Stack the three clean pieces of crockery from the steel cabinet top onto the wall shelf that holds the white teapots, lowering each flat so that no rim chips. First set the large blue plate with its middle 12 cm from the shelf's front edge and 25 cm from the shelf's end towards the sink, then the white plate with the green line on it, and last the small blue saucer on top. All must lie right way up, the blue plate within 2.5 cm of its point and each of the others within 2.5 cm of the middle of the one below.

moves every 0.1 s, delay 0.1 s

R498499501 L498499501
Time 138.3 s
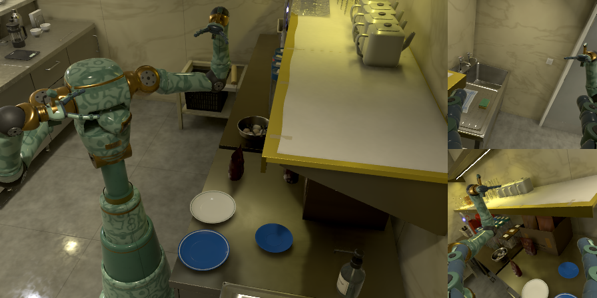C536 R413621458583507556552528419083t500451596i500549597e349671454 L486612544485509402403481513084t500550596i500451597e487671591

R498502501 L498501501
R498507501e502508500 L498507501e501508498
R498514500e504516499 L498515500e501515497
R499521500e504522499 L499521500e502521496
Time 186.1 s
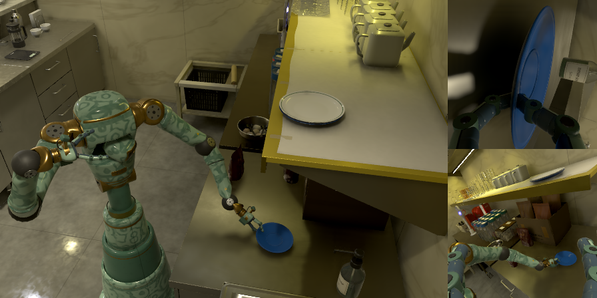C536 R412651458583507556552528419083t500450596i500549597e351702453 L533798515576545453538410476000t500498594i500491595e476734573

L497489501491500486500t500480483i500531475
L497483501492500486500
L497478501493500489500t500479481
L497475502495500492500
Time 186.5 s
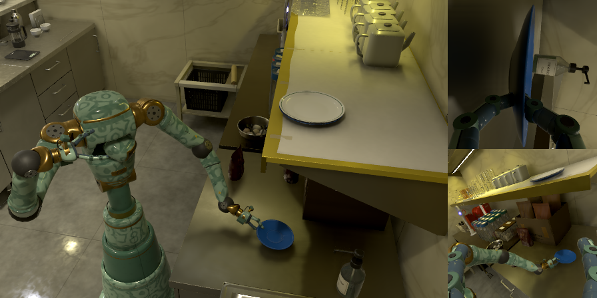C536 R413651458583507556552528419083t500450596i500549597e351702453 L533793515583522449519403488000t500500595i500491595e472737573

L497478502
L498488501499500498500
hold
hold
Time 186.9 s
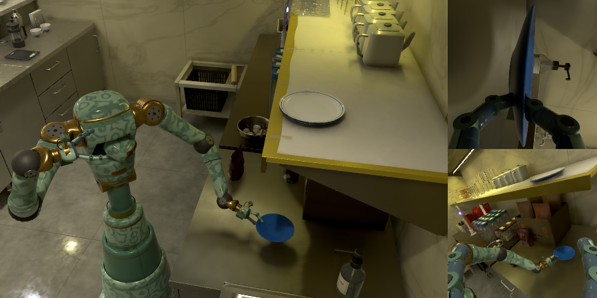C536 R412651458583507556552528419083t500450596i500549597e351702453 L532786515584516449514401492000t500500595i500491595e474735578

hold
L496486497500501500500
L493471491500502500500
L489461485500503499500
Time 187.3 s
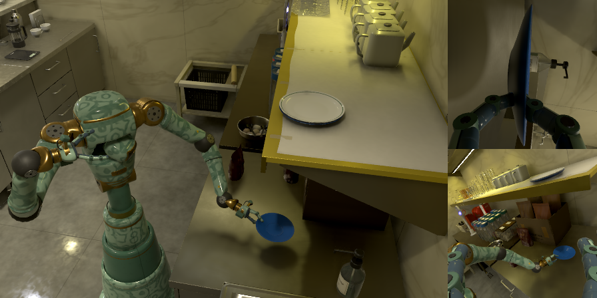C536 R413651458583507556552528419083t500450596i500549597e351702453 L531783514584517448514401491000t500500595i500491595e475734579

L485455480499504499500
L483452477499505500500
L482451476500505500500
L481451477500504499500
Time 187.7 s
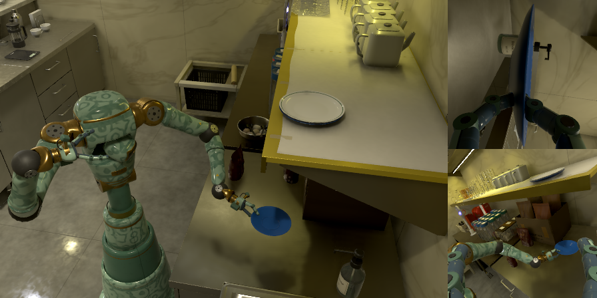C536 R413651458583507556552528419083t500450596i500549597e351702453 L525764505580517443514401491000t500500595i500491595e479726584

L480451478500504499500
L480451480499505499500
L480450481499505500500e509484495
L479450483500505500500e509484493
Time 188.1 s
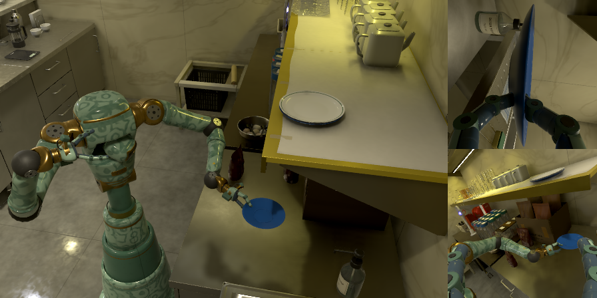C536 R413651458583507556552528419083t500450596i500549597e351702453 L517743496576516438513401490000t500500595i500491595e483719584

L478450485500505500500t500478480i500531476
L478449488500505500500
L478448490500505500500
L478448492500505500500
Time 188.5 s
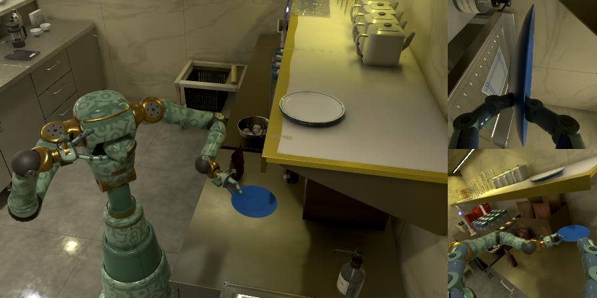C536 R413651458583507556552528419083t500450596i500549597e351702453 L508721489572517432513402488000t500499595i500491595e487713581

L478448495500505500500
L478448498499505500500
L479447500499505500500
L480447503500505499500
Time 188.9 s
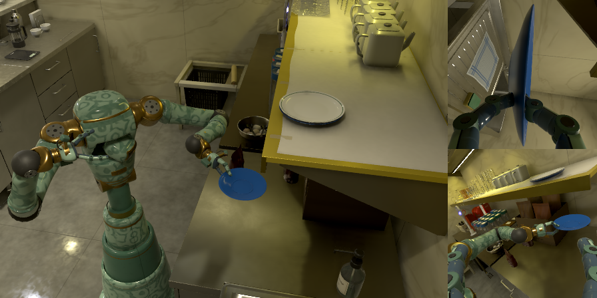C536 R412651458583507556552528419083t500450596i500549597e351702453 L498699487566518427512402487000t500499595i500491595e490707577

L480447507499505499500
L482447510
L485447513499502499500
L489446515
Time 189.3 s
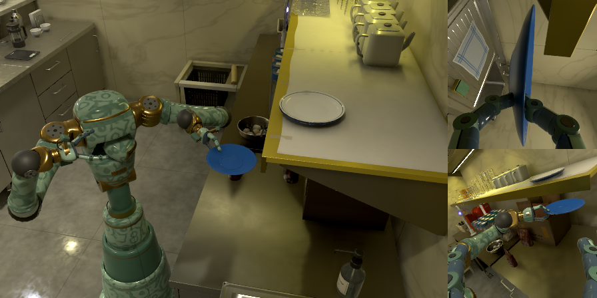C536 R412651458583507556552528419083t500450596i500549597e351702453 L491676490562517423511401487000t500499595i500491595e492700572

L495446517498500499500
L504448518498498499500
L514451520498495498500
L525457520498492498500
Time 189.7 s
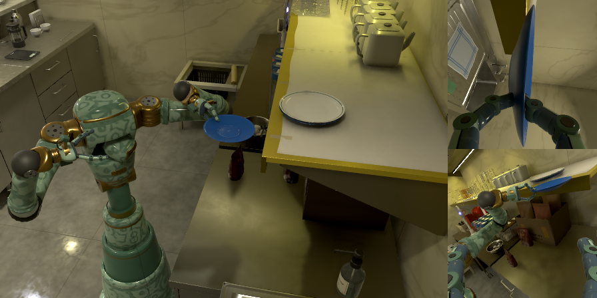C536 R412651458583507556552528419083t500450596i500549597e351702453 L491654497563515424509401488000t500499595i500491595e493690567

L535464519499491499500
L543472518499490500500
L547479517499490500500
L549486517500490500500
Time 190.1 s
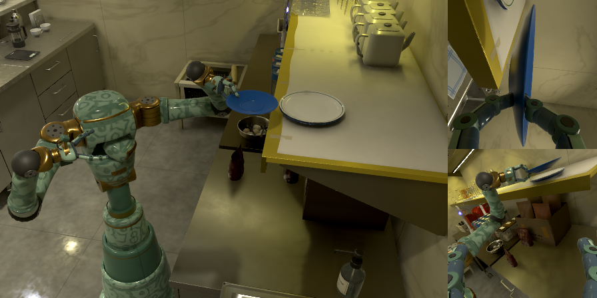C536 R412651458583507556552528419083t500450596i500549597e351702453 L505641504572514432510401491000t500499595i500491595e493684568

L550491517500490500500
L551496517500490500500
L551500517500491500500
L549505517500492500500
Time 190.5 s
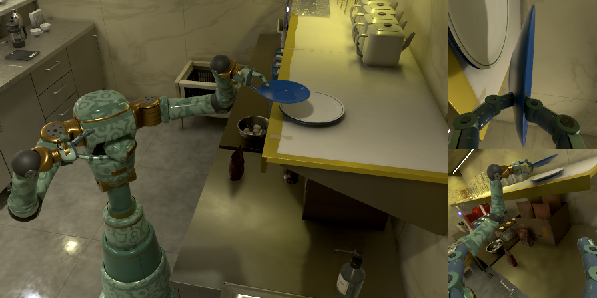C536 R413651458583507556552528419083t500450596i500549597e351702453 L530637512582515444512401492000t500499595i500491595e492683571

L545508517501492500500
L535508514501493500500
L523507510500495500500
L511504505
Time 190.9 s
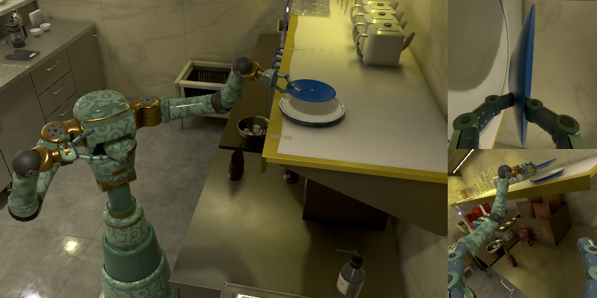C536 R413651458583507556552528419083t500450596i500549597e351702453 L549641518587516454514401492000t500499595i500491595e492684572

hold
hold
hold
hold
hold
